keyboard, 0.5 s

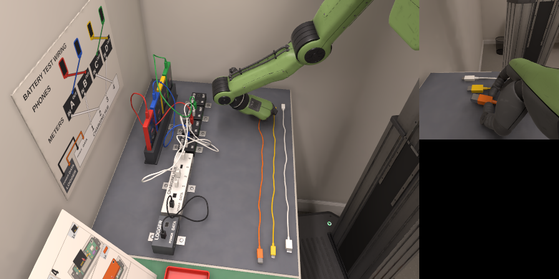R 188 814 900, 23 83 51, 92 -2 -39, 3, tips 18 33 106, 18 58 108, 7 44 63, -10 42 56. Base. Camera 824, 0 73 69, 100 0 0

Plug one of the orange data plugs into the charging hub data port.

> a42 r24 s30 i6 e7 j21 x3 thumb 0 -1 0 index 0 1 0 ring 0 2 -1
